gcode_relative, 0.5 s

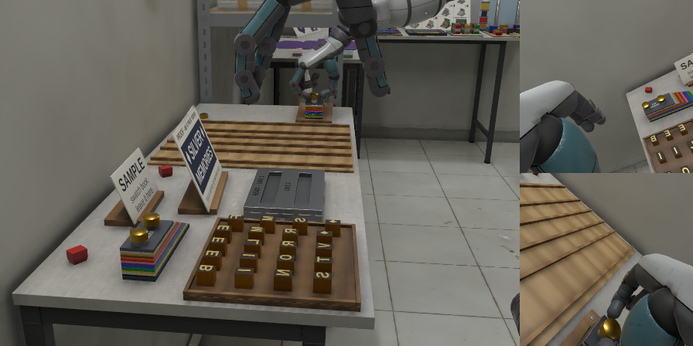R 635 -477 66, 1 0 -100, 95 30 1, 15, tips 24 33 133, 26 82 135, 9 54 85. L 580 468 291, 0 0 -100, -98 -20 0, 119, tips 22 14 152, 30 -130 154, 6 -130 154. Base. Camera 545 1114 415, 14 -93 -34, -99 -15 0

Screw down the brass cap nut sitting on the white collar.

T1 G91 G1 X2.3 Y0.6 Z0.6 A-0.8 B0.4 C30.4 S9.3
T1 M100 (thumb) -0.1 0.6 0.2
T1 M100 (index) 0.8 -6.4 1.2
T1 M100 (middle) -1.0 0.7 4.6
